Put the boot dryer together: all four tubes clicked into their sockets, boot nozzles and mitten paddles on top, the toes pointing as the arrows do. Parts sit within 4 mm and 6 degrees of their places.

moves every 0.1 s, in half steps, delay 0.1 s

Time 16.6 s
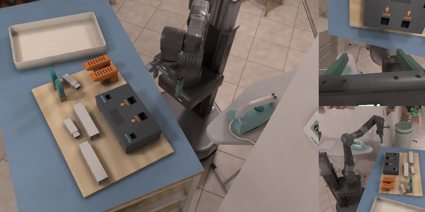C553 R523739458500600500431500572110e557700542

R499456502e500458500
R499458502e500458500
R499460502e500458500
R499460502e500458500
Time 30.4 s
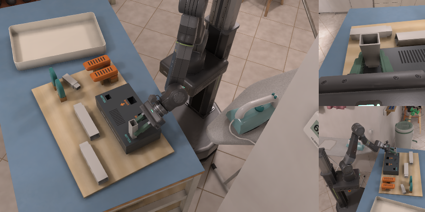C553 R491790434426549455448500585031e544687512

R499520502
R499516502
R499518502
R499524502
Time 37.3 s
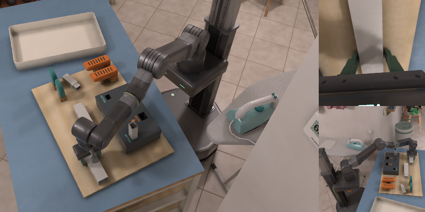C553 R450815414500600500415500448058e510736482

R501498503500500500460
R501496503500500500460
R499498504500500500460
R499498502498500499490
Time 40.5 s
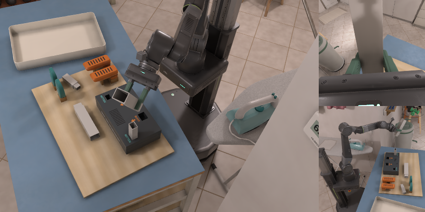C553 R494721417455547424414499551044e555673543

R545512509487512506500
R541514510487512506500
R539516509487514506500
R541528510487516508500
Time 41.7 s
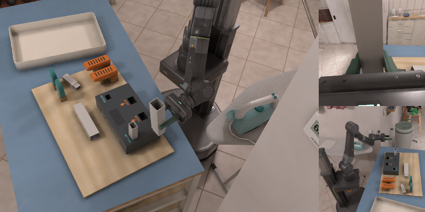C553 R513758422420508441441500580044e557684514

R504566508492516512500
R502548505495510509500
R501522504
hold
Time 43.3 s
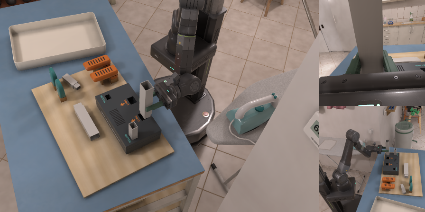C553 R499769457415500447447500585044e544692536

R503500499500502500500 B497493500
hold
hold
hold
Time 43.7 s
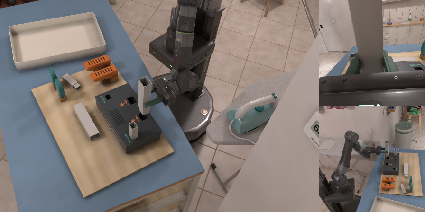C553 R499769458415500448448500585044e543692537

hold
hold
hold
R497514503
R494528504
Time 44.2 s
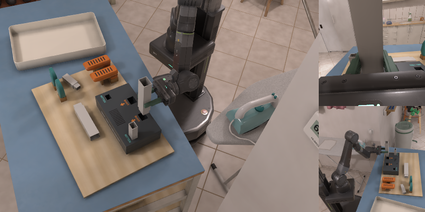C553 R499770459415500448448500585044e543693536

R494530504
R497526503498502499500
R499516504
hold
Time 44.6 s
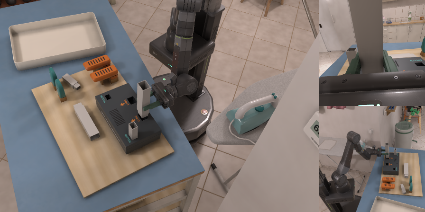C553 R498776459414500449449501586044e543697532

hold
hold
R499502502
R502508501501498498500
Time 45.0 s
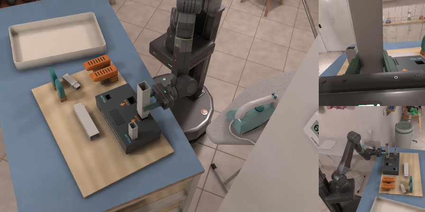C553 R498777459414500449449501586044e543697532

R502510501
R499510502500500500500
R499512504
R499516504
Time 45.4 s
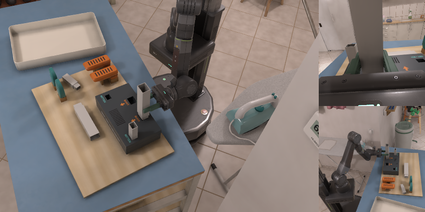C553 R498779459415501448448501585044e542698530

R501520503
R501522503
R499520502
R499516502
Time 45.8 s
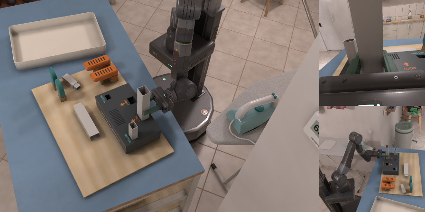C553 R498784459415500448448501585044e542702527

R499518502
R499522502
R499524502
hold
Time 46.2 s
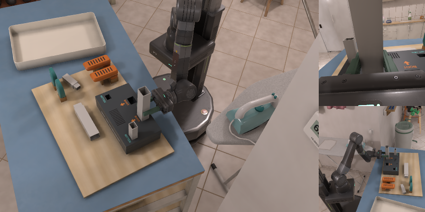C553 R498784459415499448448500585044e542702526

hold
R499510502
R499502502
R501498503
R501496503
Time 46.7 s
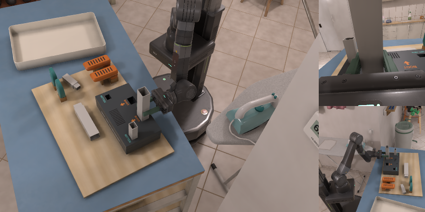C553 R498784459415499448448500586044e542702526

hold
hold
R501494503501500496515
hold
hold
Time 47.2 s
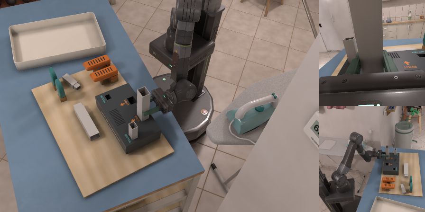C553 R498784458415499448448501585059e542702527

R501498504
R513496513
R537486528502500501500
R548460540508502501500
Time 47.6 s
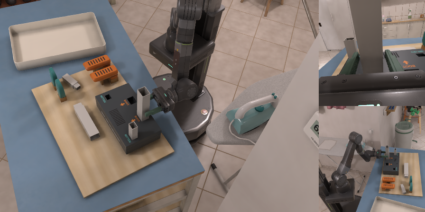C553 R504781462415501448448499585059e545699529

R532428543518504498500
R514406541525504496484
R502400537527506495500
R497400533525504494500
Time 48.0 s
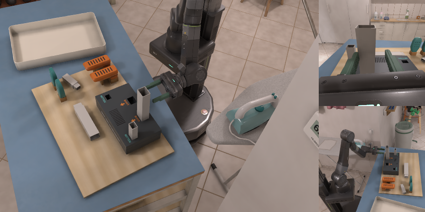C553 R507761470413513452451485586057e550684550

R498400529524500491500
R494400530524494491500
R491402531524486491500
R478406533522484491500
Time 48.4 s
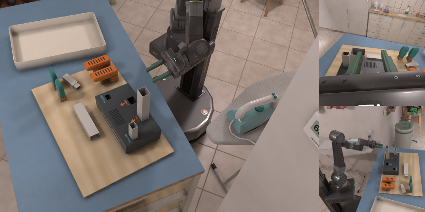C553 R506742476417526451445474580043e549673577

R460414535522482491500
R441432535522480491500
R422454537522480491500
R410476535522480491500
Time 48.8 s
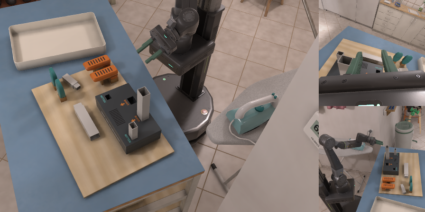C553 R493727483427541445432467566043e547670599

R404494533522480491500
R402504532522480491500
R405508531520480490500
R407508529520480490500
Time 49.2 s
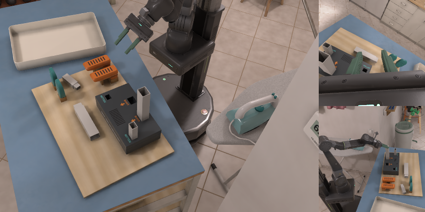C553 R472727490440555442420464548043e547670602

R412510529520480492500
R414512528520480492500
R410514528522478491500
R405514529523476489500
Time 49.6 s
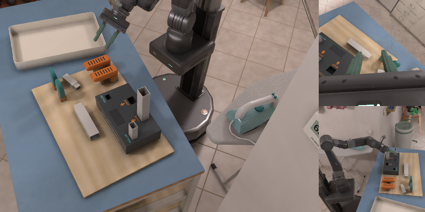C553 R452728497454567442411464529043e542670596

R405524531523474489500
R407534529522472491500
R412544529524472491500
R417554526525474489500
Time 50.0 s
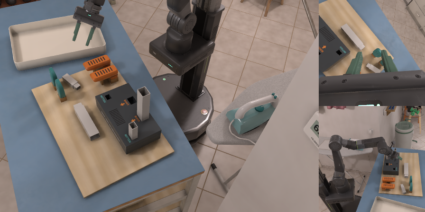C553 R431736503471580447405469504043e526674583

R422566524523474489500
R426576523522474491500
R433578522522474491500
R438580521524472491500
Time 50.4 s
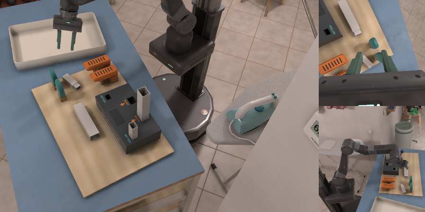C553 R413754509491591460405480476043e504683573

R440580522524472491500
R440580520520474490500
R443576518517476487500
R449572514513476486500
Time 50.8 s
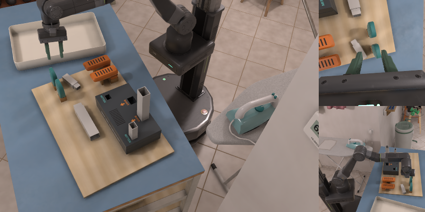C553 R399772513506596474411494455043e484700564

R463564509508480488500
R481550506504488493500
R495526502501494496500
hold
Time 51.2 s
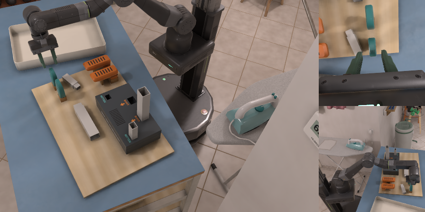C553 R395781514514596477415500448043e474711560

hold
hold
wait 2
R505498498
hold
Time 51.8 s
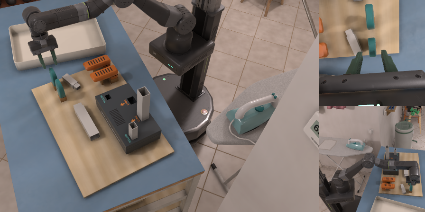C553 R395781513514596477415500448043e474712560

hold
hold
R503512497502500501500
R504528493
R505548491501500503500
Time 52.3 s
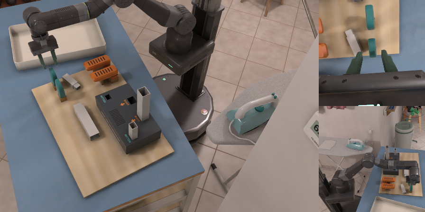C553 R395783513514597478415500448043e473712559

R507556492
R507552492
R506542494
R505532498
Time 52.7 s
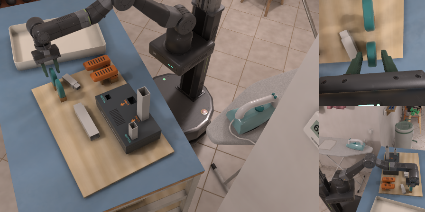C553 R396796511513597479415500448043e473715557

R505522498
R504512499
R503506499
hold
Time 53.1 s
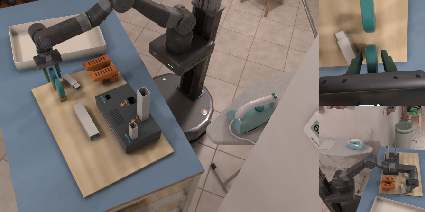C553 R397799510513597478415500448043e472715556

hold
R502498501500500500460
R502498501500500500460
R502498501500500500460
hold
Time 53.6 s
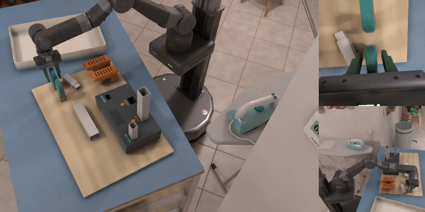C553 R397800510513597479415500448032e472716556

R502498501500500500477
hold
R502492501
R502464501
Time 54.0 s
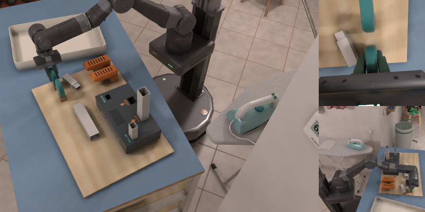C553 R397799510513597479415500448022e472716556

R504432499
R510408495
R517398489
R522394484
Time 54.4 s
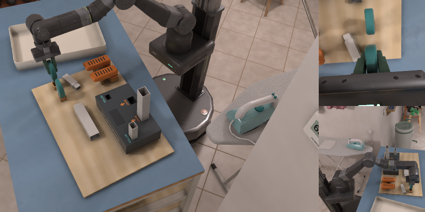C553 R398781509513597479415500448022e476710557

R530396481
R542404470
R552418461
R566438449
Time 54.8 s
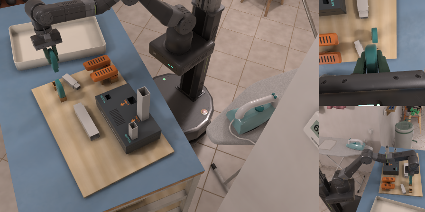C553 R407760502513597479415500448022e483705556

R578458440
R585476436
R585488436
R586496434
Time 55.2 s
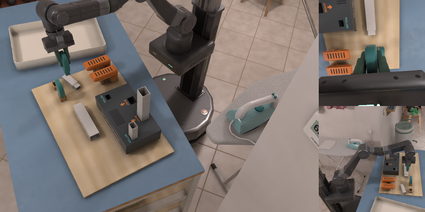C553 R426754486513597479415500448022e494698553

R586500434
R586500434
R585498436
R586498434
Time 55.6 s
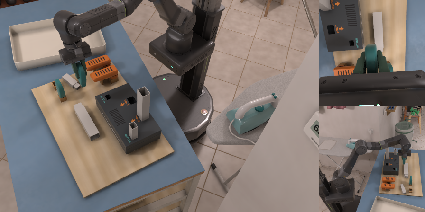C553 R445754471513597479415500448022e505695548

R585498436
R585498436498502499500
R586500434
R586500434
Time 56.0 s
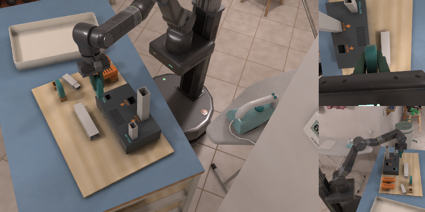C553 R464755456513597478414500448022e513694543

R583500436
R583498436
R585500436
R580506439
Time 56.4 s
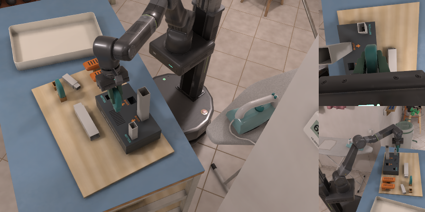C553 R481755443513597478414500448022e521697536

R571512446
R550522464
R530530481
R511520493
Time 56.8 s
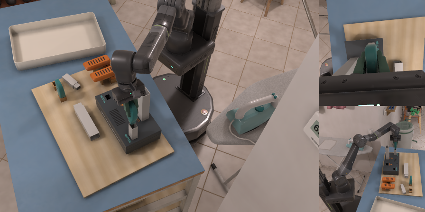C553 R493761434513597478414500448022e526701531

R502506501
hold
hold
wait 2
R498498506
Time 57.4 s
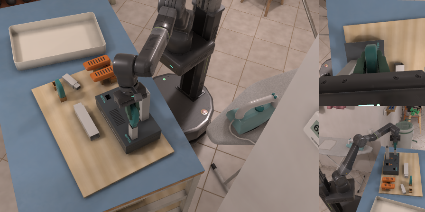C553 R493761433513597478414500448022e526701530

hold
R498498506
hold
hold
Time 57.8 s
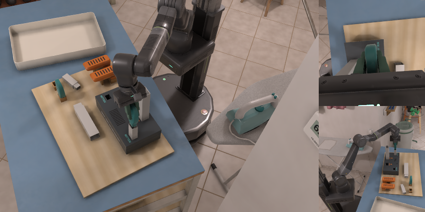C553 R492761434513597478414500448022e526701531

hold
R501500504500498500500
R501504504
R501506504
R501508503
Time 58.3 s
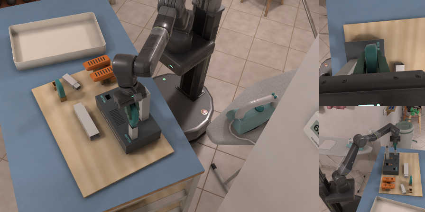C553 R493763434513597478415500448022e526701531

R501512503
R501516504
R501520504
R499520502
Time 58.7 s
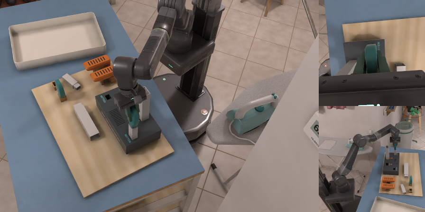C553 R493766434513597478415500448022e526701530

R499516502
R499510504
hold
hold
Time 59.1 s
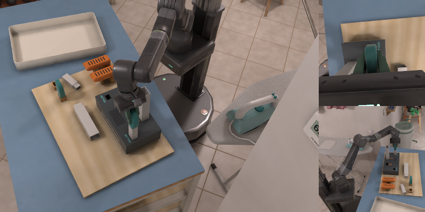C553 R493769434513597478415500448022e526701530

R501500503
hold
R501500503498500499520
hold
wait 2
